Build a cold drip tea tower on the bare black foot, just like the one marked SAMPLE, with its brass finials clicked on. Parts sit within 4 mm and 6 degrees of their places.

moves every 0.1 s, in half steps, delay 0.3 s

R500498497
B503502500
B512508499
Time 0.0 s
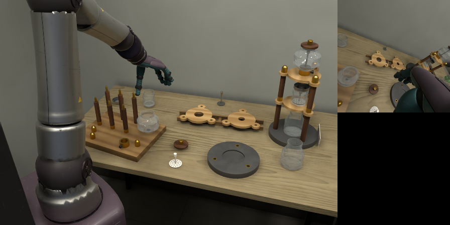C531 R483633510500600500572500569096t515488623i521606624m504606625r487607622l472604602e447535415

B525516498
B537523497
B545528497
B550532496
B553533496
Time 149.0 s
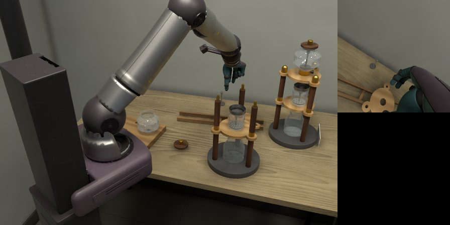C531 R561660562498600501545500589055t515512624i524582626m506582625r490540566l479539560e512560473

R581600534499542496500
R573604525500538497500
R557600515499528498500
R535588507
R517562499
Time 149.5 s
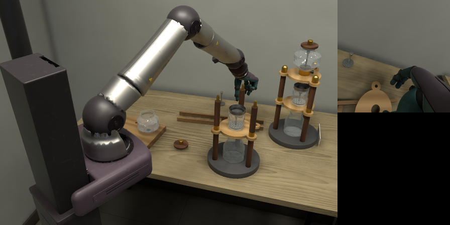C531 R580683571499600501574500568055t515512624i524582626m506582625r490540566l479539560e510578496

R506534498500502497500
R502512496
hold
hold
hold
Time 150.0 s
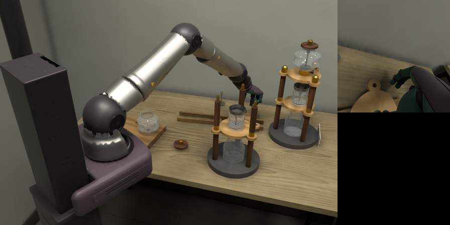C531 R583693572500600500577500564055t515512624i524582626m506582625r490540566l479539560e512589502

hold
R500498497
R502498496
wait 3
R497518497
R496538495
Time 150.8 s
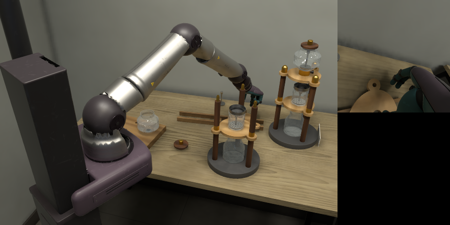C531 R583693572500600500577500564055t515512624i524582626m506582625r490540566l479539560e512589502

R496554495
R497552497
R497536497
hold
hold
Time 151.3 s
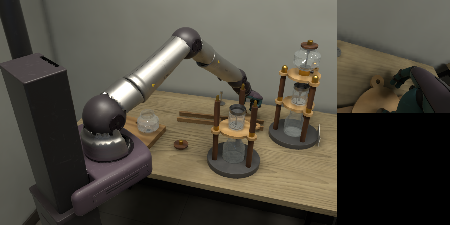C531 R583702571500600500577500564055t515512624i524582626m506582625r490540566l479539560e513594504

Rt500507500i500494500m500494500
Rt500513500i500488500m500488500
Rt500512500i500488500m500488500
Rt500501500i500499500m500500499
Rt501512497i499495498m500498498r500501498l500501498
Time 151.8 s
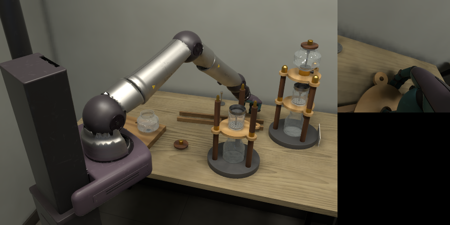C531 R583703571500600500577500564043t515518624i524576626m506576625r490540566l479539560e513595504

Rt502525494i498489497m500492497r500500497l501500497
R499496498t503530491i498485496m500488496r500500497l501500497
R499482498t503527492r500500497l501500497
R499468498t503529491i498482496m499485496r500500497
R500458497r500500497l500500498
R500458497r500500497l500500498
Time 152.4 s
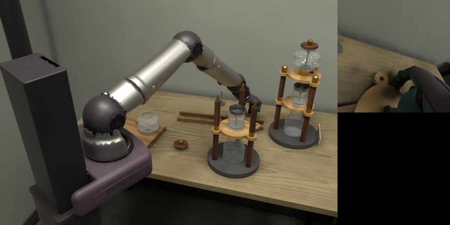C531 R583703571500600500577500564038t515522624i524575625m506574624r490540563l479539557e513595504

R500468497
Rt503530490r500501498l500501498
hold
hold
R500470497t502530491r499501499l500501499
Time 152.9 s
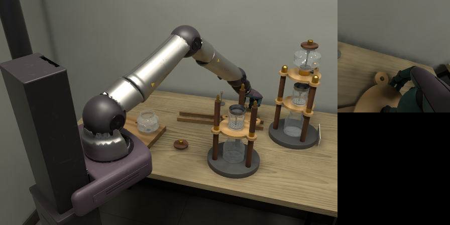C531 R583696571500600500577500564037t515521624i524574625m505573625r491540559l479539553e512590503

R499440496
R499404493500502500500
R495386488r500501499l500501499
R494372484
R492368475498502501500
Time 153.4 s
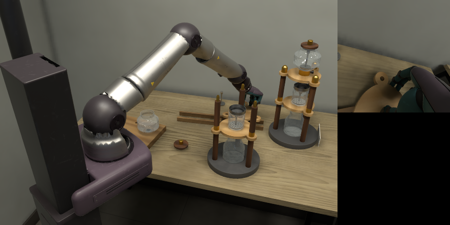C531 R583690571500600500577499564037t515521624i524574625m505573625r490541557l478541552e510584501

R492368468498504501500
R489368462
R486372455498504501500
R485376448
R483380439498504501500
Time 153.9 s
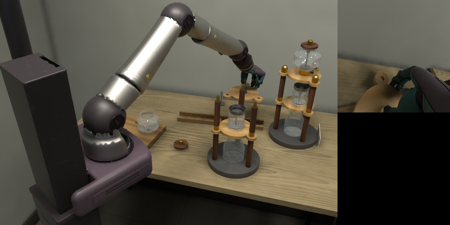C531 R581663567500600500578500562037t515521624i524574625m505573625r490542556l478542551e503567493

R482386432
R479392421500504500500
R477398413499504498500
R473408405
R471418397498504501500
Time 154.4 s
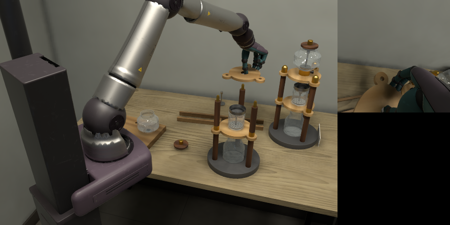C531 R578637555500600499580500560037t515521624i524574625m505573625r490542556l478542551e494551480

R467432389
R467446382498504501500
R466468378
R466490378
R469526391498502501500
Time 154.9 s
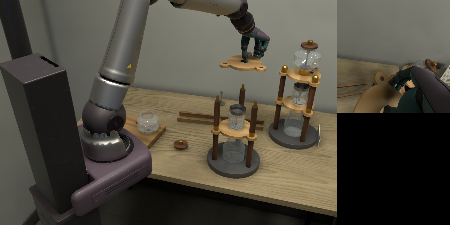C531 R572619533501600499581500558037t515521624i524574625m505573625r490542556l478542551e481539463

R474552412
R482566444
R491562471
R497552490
R499542496
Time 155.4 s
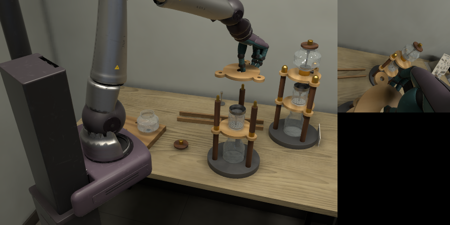C531 R565623509501600499582500557037t515521624i524574625m505573625r490542556l478542551e473534453

R499526498
hold
R499502498
hold
hold
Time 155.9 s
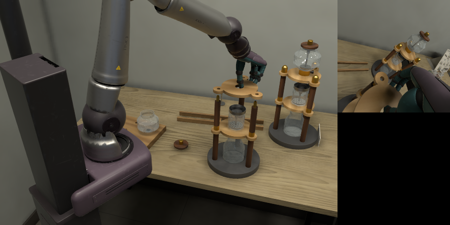C531 R565632508500600498582501557037t515521624i524574625m505573625r490542556l478542551e476535454

hold
R499504498500502500500
R499512498
R497516500499502498500
R499516498
R499516498t501531490m501487496r500501499
R499514496
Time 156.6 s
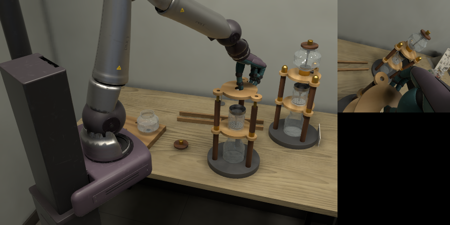C531 R565634508500600498583501556037t515521624i524574625m505573625r490542556l478542551e477536455

R499510498
R499504498
hold
hold
hold
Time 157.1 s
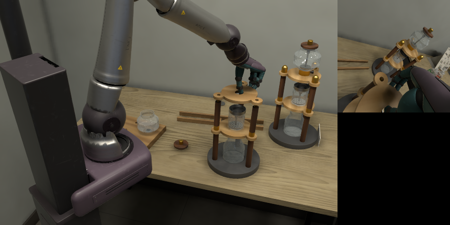C531 R565636509501600498583500556037t513521624i524574625m507573625r490543555l478542551e478536456

Rt504530490m499486496
hold
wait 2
R497506500
R497512500
R499520498
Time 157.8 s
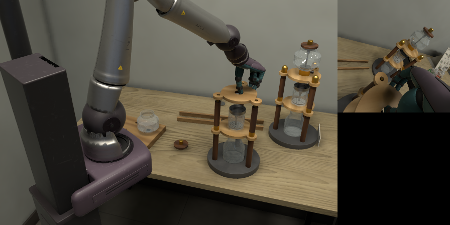C531 R565636508501600498583500556037t514521624i524574625m506573625r490543555l478542551e478536456

R499518498
R499512496
R497506497
hold
hold
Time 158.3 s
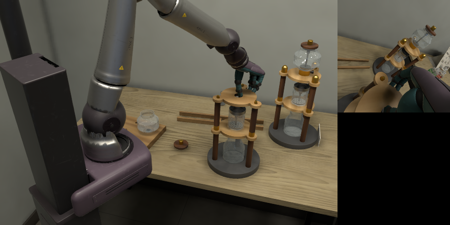C531 R564640509501600498583500556037t514521624i524574625m506573625r490543555l478542551e480537457

Rt503523494i498487497m500489497
Rt501508498i499496499m500496499
Rt500499500i500501500m500501500
Rt499497500i500503500m500503500
Rt500496500i500505500m500505500
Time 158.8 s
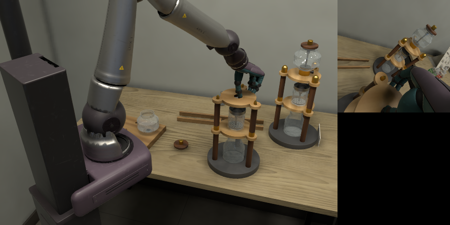C531 R564640508501600498583500556038t515520624i524574625m506573625r490543555l478542551e480537457

Rt500492500i500508500m500509500r500498504l500498504
Rt501494500i500505500m500505500r500499503l500499503
Rt501497500i500501500r500498506l501498506
R499494498m500499500r500499504l500500503
R499472498l500500503
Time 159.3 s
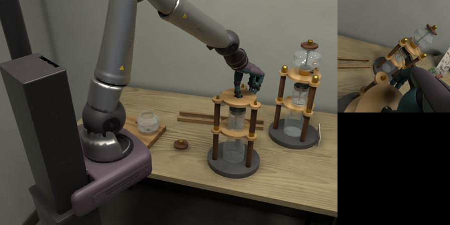C531 R564640508501600498583500556055t515512624i524582625m506582625r490541558l478541553e480537457

R497448500t500498500i500502500m500502500r500500502l500500502
R491426508500496500500r500500502
R477422516500490500500r500500502
R451434538501480502500r500500502l501500501
R424454556501470502500r500500502
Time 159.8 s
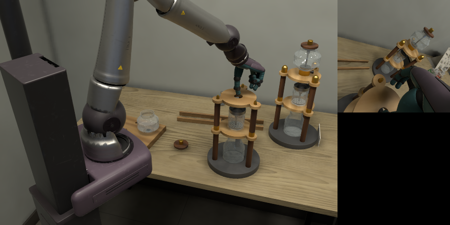C531 R564633509501600498583500556057t515511624i524583625m506583625r490540563l478540558e476535455

R402476566501462502500l500499501
R392494564500458500500l500499501
R390510558500456500500
R392518551500456500500
R395524543501454502500
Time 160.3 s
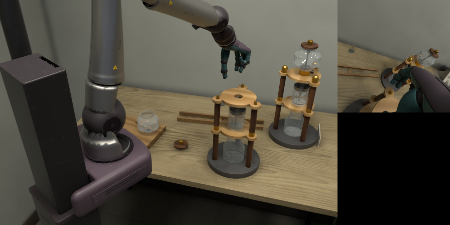C531 R548624520501600498568500573058t515510624i524583625m506583625r490540566l478539559e468533451

R396528535501454502500
R398530528501454502500
R400532524501454502500
R403534521501454502500
R405536517501454502500
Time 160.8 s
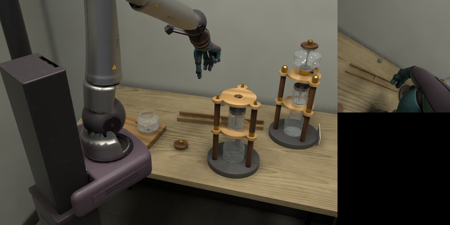C531 R523630531502600499537500593058t515510624i524583625m506583625r490540566l479539560e465533448

R405538511501456502500
R404540507498456501500
R403542503498454501500
R403544500501454502500
R404548494501454502500
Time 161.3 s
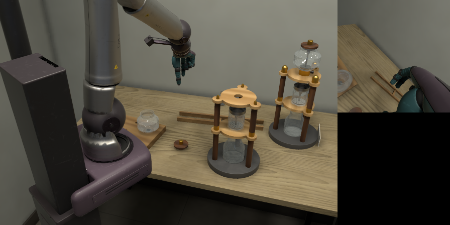C531 R504638534501600499507501600058t515510624i524583625m506583625r490540566l479539560e465533448

R404548491501454502500
R404552489501454502500
R402556486501454502500
R400562480501454502500
R397566474500456500500
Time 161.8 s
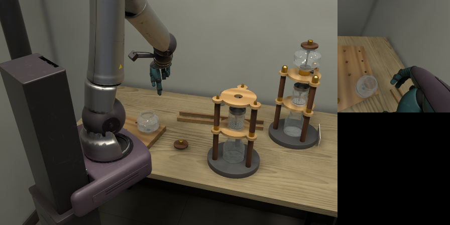C531 R483648534501600500472501596058t515510624i524583625m506583625r490540566l479539560e470534451

R401572468500458500500e580530540
R405576465500460503500
R415586464500464503500
R428594467501470502500
R451598476500480500500
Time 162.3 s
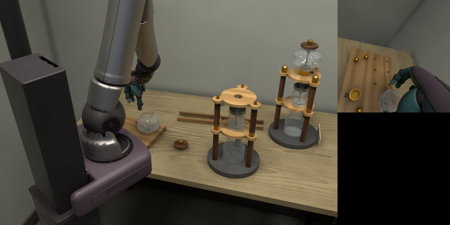C531 R461663529501600500442501582058t515510624i524583625m506583625r490540566l479539560e485539459

R474594485e672664544
R491584492e632654530
R496572495e595630520
R499548498e554584512
Re524542506
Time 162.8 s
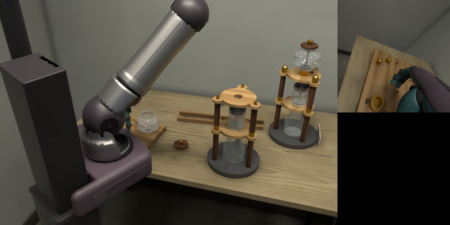C531 R451686524500600500431501573058t515510624i524583625m506583625r490540566l479539560e520567470

hold
hold
hold
R502520496
R502540496
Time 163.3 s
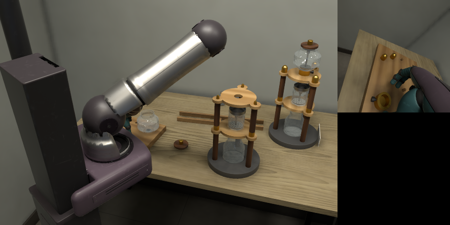C531 R451690524500600500431500573058t515510624i524583625m506583625r490540566l479539560e527578472

R502554496
R500550497
R500534497
hold
hold
Rt500507500i500494500m500494500
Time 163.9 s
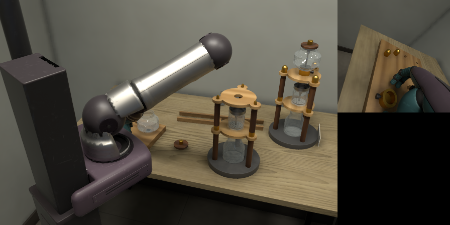C531 R452699524500600500431500573058t515510624i524583625m506583625r490540566l479539560e532591473

Rt500513500i500488500m500488500
Ri500488500m500488500
Rt500510500i500488500m500488500
Rt500507500i500495500m500495500
Rt500501500i499499500m500500499
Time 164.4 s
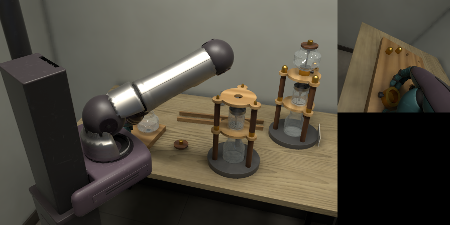C531 R452700524500600500431500573041t515519624i524575625m506575625r490540566l479539560e533592473

Rt501508498i499497499m500497498r500500498l500501498
Rt501514496i499493498m500494497r500500497l501500497
R499496498t501515496m500493498l501500497
R499480498t501516496i499490498m499491498r500500497l501501497
R499460498r500500497l501500498
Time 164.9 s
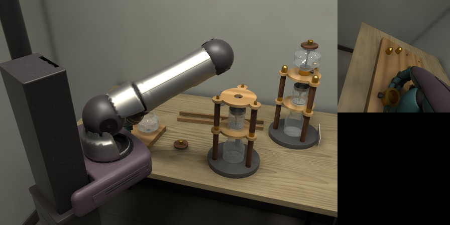C531 R452700524500600500431500573032t515523624i524570626m506570625r490540564l479539558e533592473

R499446498r500500497l500500498
R500444497r500500497l500500498
R499460496
R497478497r500501497l500501498
R499492498
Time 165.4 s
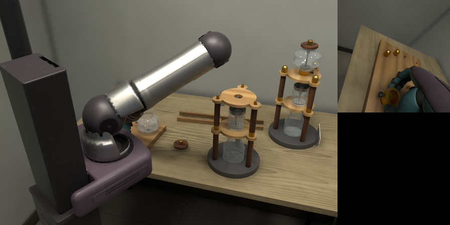C531 R452694524500600500431500573031t516523624i524569625m505570625r491540560l479540555e528581472

hold
Rm501491497r499501499l500501499
R500494497
R500470497
R500442497t500516496i498492498r500501499
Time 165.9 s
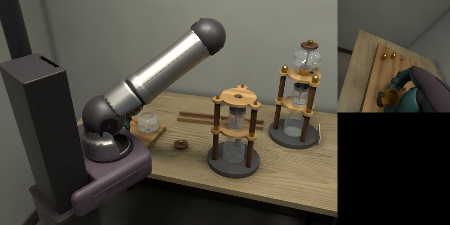C531 R452690524500600500431500573031t516523624i524569625m506570625r490541557l479541552e526577472

R499418498
R499406498
R505404496
R516410494
R536414490501500502500
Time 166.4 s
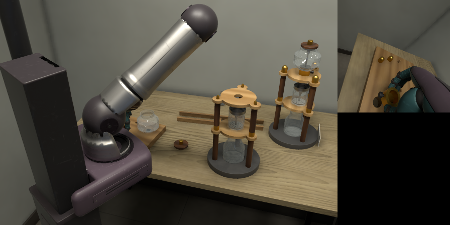C531 R452680524500600500431500573031t515523624i524569625m507570625r490542556l478542551e511557467

R565414487501498502500
R588412481500496500500
R604414475500494500500
R610418473
R613424473498494501500
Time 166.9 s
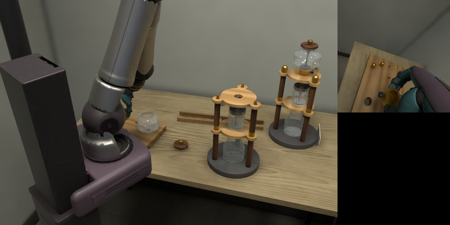C531 R459661523500600501431499572031t515523624i524569625m507570625r490542556l478542551e480536452

R614426475497494500500
R617428475499492498500
R619430474500494500500
R620432472500494500500
R622436474500494500500
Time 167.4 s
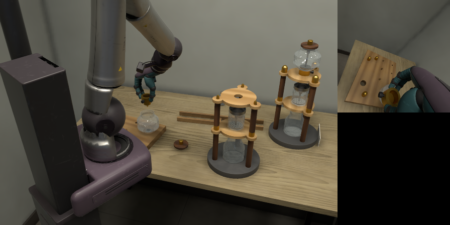C531 R483644518500600501428499569031t515523624i524569625m507570625r490542556l478542551e470533445

R622438474500492500500
R622440474500492500500
R622442474
R623444473499494498500
R626448473499494498500
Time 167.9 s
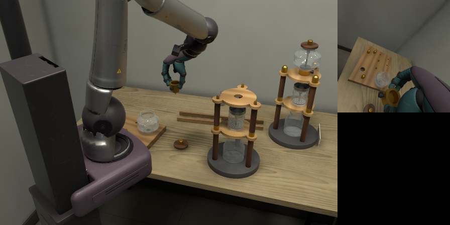C531 R509629512500600501425499566031t515523624i524569625m507570625r490542556l478542551e477535444

R627454472500494500500
R627462472500494500500
R623480473
R613500476500496500500
R587524482
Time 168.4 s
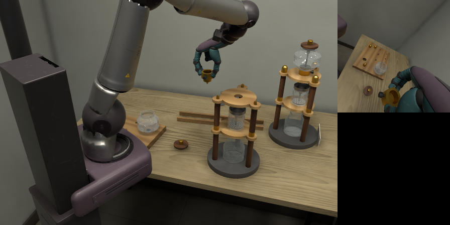C531 R539617506500600501421499562031t515523624i524569625m507570625r490542556l478542551e494541444

R552540488
R522548495
R506546498
R499536498
hold
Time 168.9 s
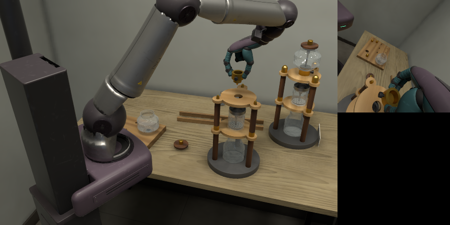C531 R556621503499600501420498560031t515523624i524569625m507570625r490542556l478542551e508549445

hold
R499498498
hold
hold
R497506500
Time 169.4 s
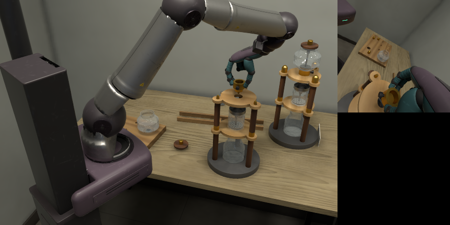C531 R557627503499600501420499560031t515523624i524569625m507570625r490542556l478542551e509550445

R498514501499498498500
R500520500
R500520500
R499522498
R497522497
R497524497
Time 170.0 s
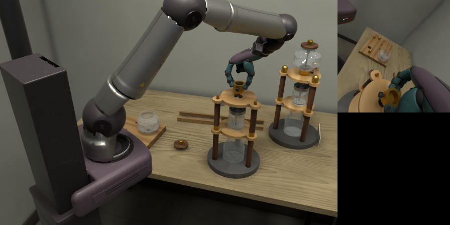C531 R557630503500600501420500560031t515523624i524569625m507570625r490542556l478542551e510551446

R499524498
R499516498
hold
R497500500
hold
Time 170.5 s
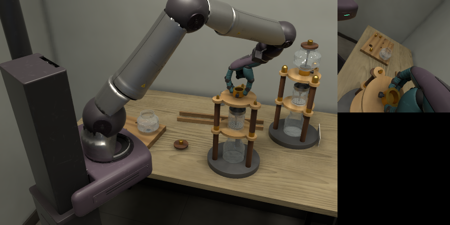C531 R557635503500600501420500560031t515523624i524569625m507570625r490542556l478542551e512553446

hold
R499500498t501508499i500496499m500495499
Rt500501500i500500501m500500501
Rt500498500i500502500m500502500
Rt500496500i500504500m500504500
Rt500492500i500511499m500509499r500499502l500499502
Rr500497503l500499504
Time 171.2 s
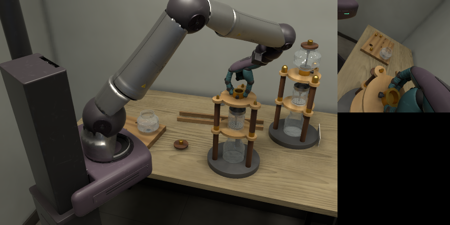C531 R557636503500600501420500560034t515522624i524570626m507571626r490542556l478542551e512553446

Rt500496500i500505500r500499506l500499503
Rm500501500r500499504l501498503
R499484498r500500503l501498503
R499458498r500500502l501499503
R494432505t500506500i500495500m500495500r500500504l500500503
